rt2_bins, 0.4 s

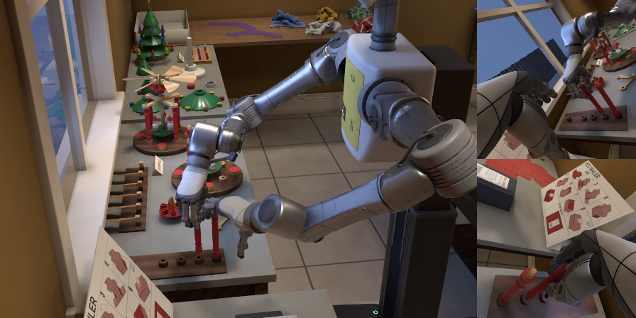R 557 141 145, 0 0 -100, 41 91 0, 9, tips 17 39 134, 26 67 135, 6 62 135, -11 46 61. L 472 352 253, 27 -32 -91, -58 70 -42, 104, tips 9 10 133, 25 -112 135, 6 -113 135, -11 -113 131. Base. Camera 468 1440 1015, -2 -89 -47, -100 3 -2

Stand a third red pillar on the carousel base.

0 123 103 134 128 128 128 255 127 126 128 128 128 128 128 128 128 128 128 128 128 128 128 128 128 128 0 128 128 128 128 128 128 128 128 128 128 128 128 128 128 128
